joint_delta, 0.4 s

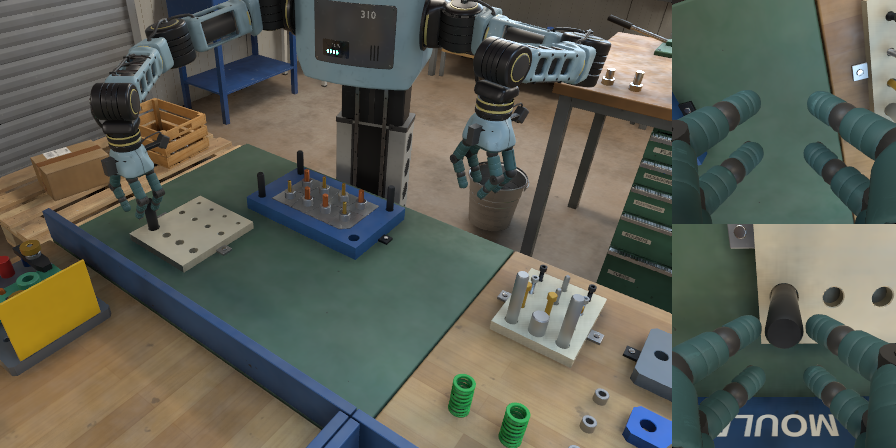R joints 80 33 -79 55 80 -89 -52, 608 -282 963, 0 0 -100, 30 95 0, 25, tips 18 -21 131, 19 21 131, -19 21 131, -19 -20 131. L joints 81 71 -70 102 -90 102 87, 459 358 1067, 0 0 -100, 55 83 0, 27, tips 18 21 131, 19 -22 131, -19 -21 131, -19 21 131. Torso joints 744. Base. Camera 1346 405 1570, -77 -28 -57, -35 94 1

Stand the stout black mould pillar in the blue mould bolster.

R500499500499500500500489t500504500i500496500m500493500r500506500 L500500500499500500500501t500500500i500500500m500500500r500500500 B500500500
